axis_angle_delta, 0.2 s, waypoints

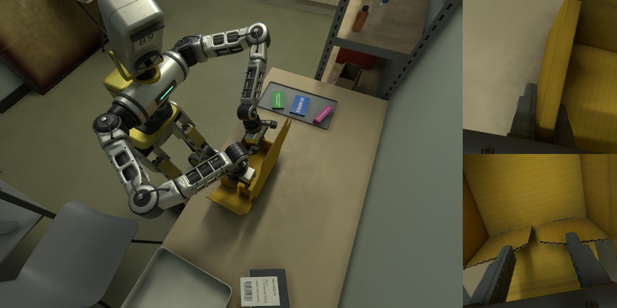R 470 -116 87, 1 0 -100, 100 1 1, 55. L 472 108 22, 41 1 -91, 1 -100 0, 10. Base. Camera 654 -424 908, -28 42 -86, 87 49 -5

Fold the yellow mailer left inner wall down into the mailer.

right position: -0.2 -0.1 -0.9; rotation: -0.03 0.58 -0.82 1.2; gripper: 5.9
left position: 0.2 -0.1 -1.7; rotation: 0.11 -0.99 0.04 0.8; gripper: 0.0
base: 0.0 0.0 0.0
